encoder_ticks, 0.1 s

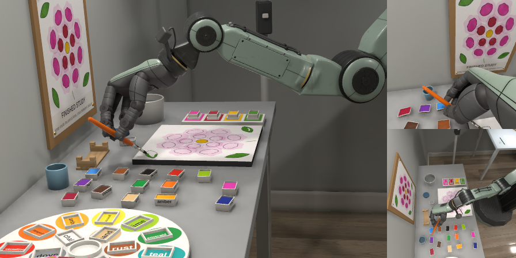R joints -24 38 79 -6 -69 57, 794 338 89, 19 54 -82, 93 -36 -2, 6, tips 20 42 149, 31 66 150, 7 68 149, -14 52 68. Torso joints 532. Camera 356 1390 425, 25 -93 -29, -97 -24 -5
1776,2476,2947,1983,1268,2702,6,20,42,149,31,66,150,7,68,149,-14,52,68,532

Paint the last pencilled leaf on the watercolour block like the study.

1789,2468,2961,1992,1264,2690,0,24,60,143,29,55,146,7,62,147,-13,52,68,532
